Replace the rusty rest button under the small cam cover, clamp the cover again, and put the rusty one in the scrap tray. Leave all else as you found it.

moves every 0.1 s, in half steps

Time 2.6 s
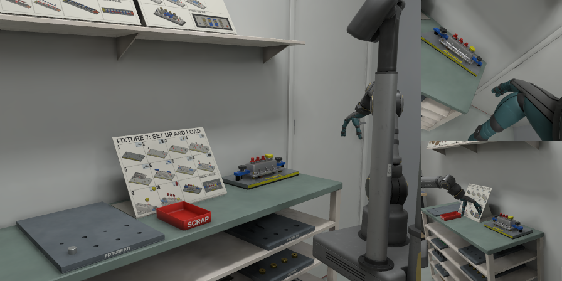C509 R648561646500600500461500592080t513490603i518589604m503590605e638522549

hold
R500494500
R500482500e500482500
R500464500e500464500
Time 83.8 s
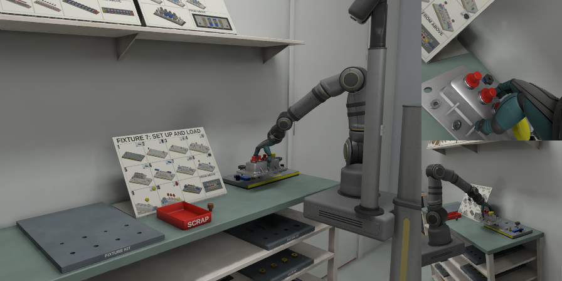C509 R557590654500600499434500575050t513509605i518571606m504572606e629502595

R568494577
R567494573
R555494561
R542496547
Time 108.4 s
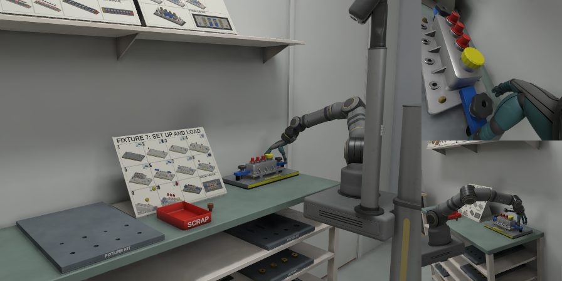C509 R580602714500600500408500539080t513489603i518589604m504590605e650533646

hold
hold
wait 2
R499498498
hold
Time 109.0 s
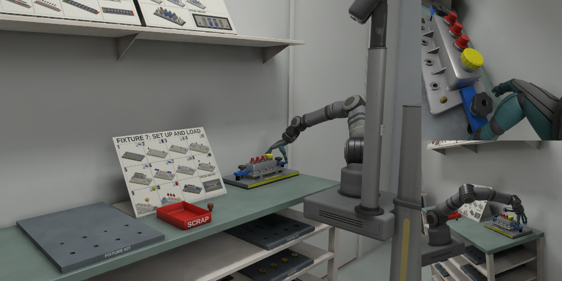C509 R581601714500600500409500542080t513489603i518589604m504590605e651532645

R499492494500494500500t500510502i500492501m500496500
R499476483500478500500i500491501m500490500
R502466475498460501500t500514501i500489501m500488500
R504468474498442501500t500513500i500488500m500488500
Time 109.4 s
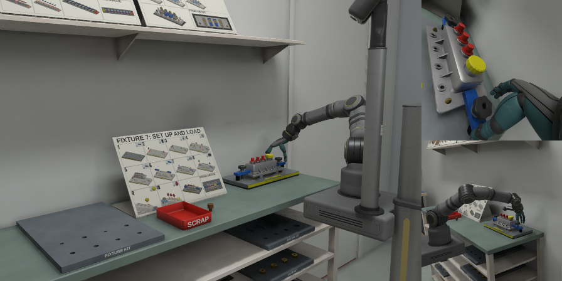C509 R581598711500600500405500530069t513499605i518580605m504581605e652532645

R505478481500428500500t500511500i500488500m500488500
R504488485500412500500t500502500i500497500m500498500
R506496489503400501500t501512499i499491499m500494499
R505506491511394504500t500502500i500498500m500497500
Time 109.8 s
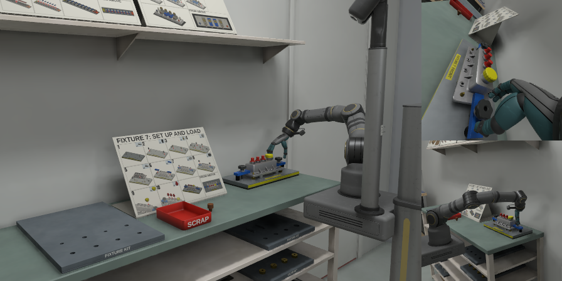C509 R582595708500600501403500477051t513508605i518571605m504573605e650542651

R504512494514408507500t500508500i500495500
R501510497511442506500t500497500i500502500m500498500
Ri500501500
hold
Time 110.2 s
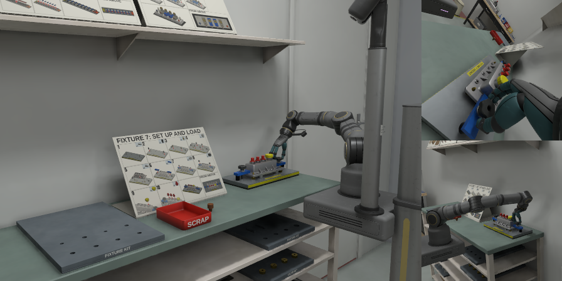C509 R582596707494600507421499439044t513512605i518568605m504569605e642549654

hold
Rt500502500i500498500m500499500
Rt500505500i500495500m500495500
hold
Rt500505500i500495500m500495500
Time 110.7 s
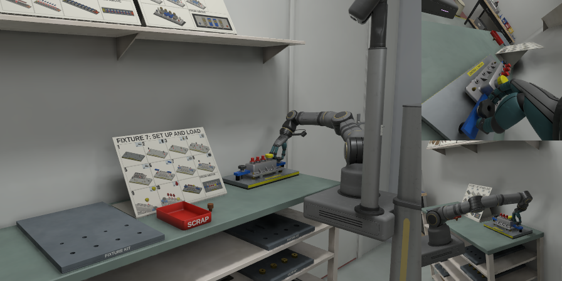C509 R582597707494600507421500439039t513513604i518565605m504565605e642549654

Rt500504500i500495500m500495500
Rt500504500i500495500m500495500
Rt500501500i500501500m500495500
Rt500499500i500501500m500495500
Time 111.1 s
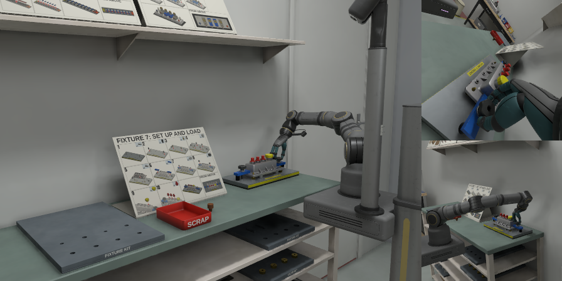C509 R582596707494600507421500439033t513516605i518562605m504560605e642549654

Rt500503500i500497500m499500500
Rt500512498i500491499m500498499
Rt501521495i500486497m500495498
Rt501522494i499486496m500493498
Rt501522494i499484496m500492498
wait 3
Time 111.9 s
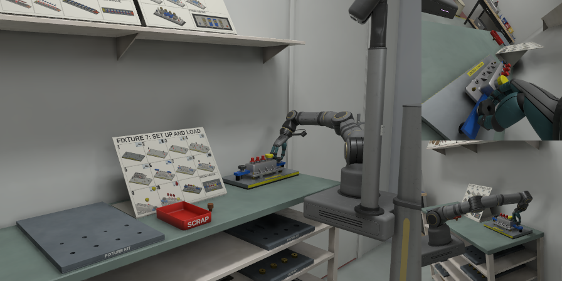C509 R582597707494600507421500439030t513518604i517561605m503559605e642549654

R501500502494512496500
R499500503490526491500
R499500503488546492500
R501500502491560495500e548474486
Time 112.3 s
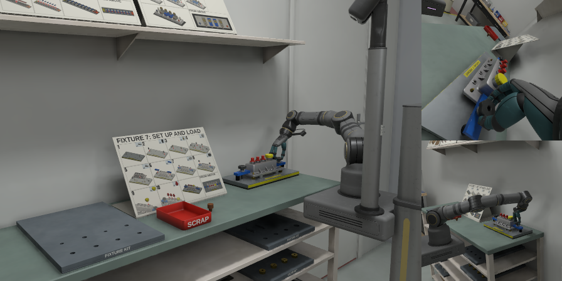C509 R582597707499600502413500452029t512518604i518560605m503559605e643547654

R501500502495572498500
R500500500497578499500
R500500500498582501500
R502500499500582500500
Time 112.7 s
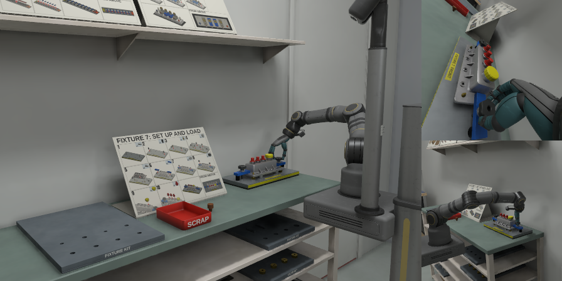C509 R582597707500600500400500498029t512518604i518560605m503559605e653539648

R502500499500582500500
R502500499500582500500
R502500499500582500500t504522494
R502502499500582500500
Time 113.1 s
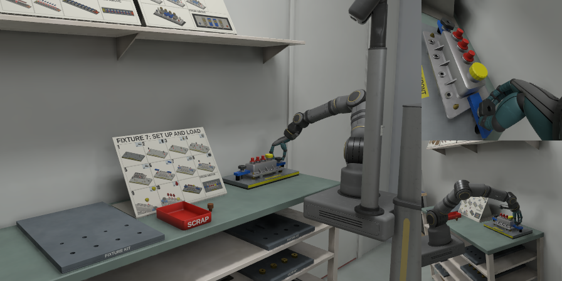C509 R582597707500600500413500549029t511518604i518560605m503560605e652524639

R502502499500582500500
R502502499499584498500
R502502499499584498500
R501500497500584500500
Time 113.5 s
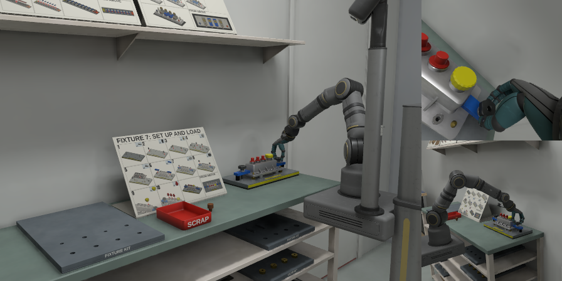C509 R582597707500600499450501586029t512518604i518560605m503560605e635513628

R501500497502582499500
R501498497502582499500e424498470
R502498499501582497500
R502498499501584497500
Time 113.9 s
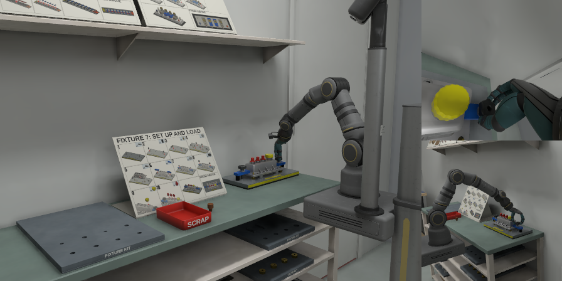C509 R582597707499600500500500600029t512518604i518560606m503560605e620511622

R500500500501584497500
R499498498502582499500
R499498498500578500500
R499498498500572500500
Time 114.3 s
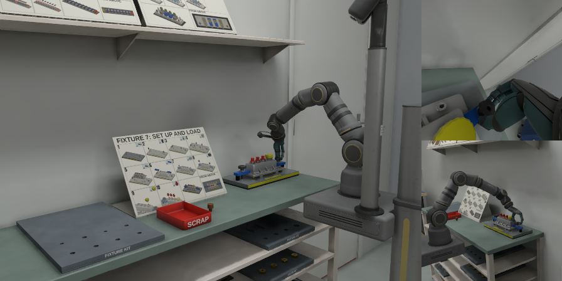C509 R582597707499600500550500586029t512518604i518560606m503560605e610516623

R499498498499558498500
R499500498499544498500
R499500498500524500500
R499498498500510500500
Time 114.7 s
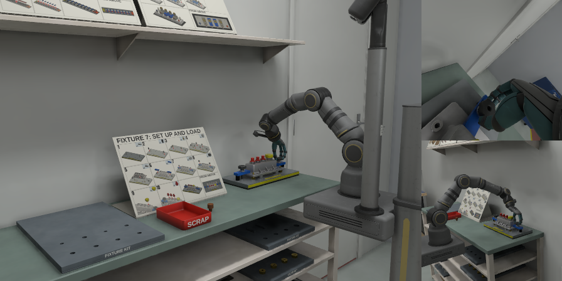C509 R582597707500600500574500567029t512518604i518560606m503560605e605521626

Rt505522494m500491497
hold
hold
Rt502511498i499492498m500496499
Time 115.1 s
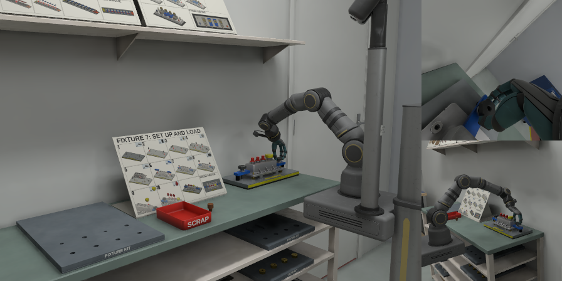C509 R582597707500600500575500566029t512518604i518560606m503560605e605521627

R500496500t499500500i500499500m501500500
Rt499499500i500501500m500501500
Rt500498500i500501500m500502500
Rt500498500i500502500m500502500
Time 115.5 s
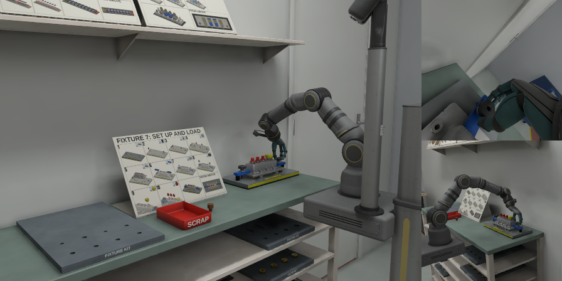C509 R582596707500600500575500567034t512516605i518563606m503562606e605521627

R500494500t500498500i500502500m500503500
R500472500t501493500i500507500m500507500
R498448496500496500500t501494500m500506500
R489438490500480500500t501496500i500504500m500504500
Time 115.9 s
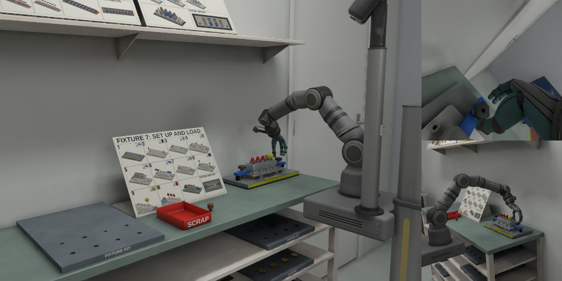C509 R582590707500600500573500568046t512510605i518569606m503568606e606520625

R477446477500456500500
R462466467500426500500
R450484454498404501500
R443496449498390501500
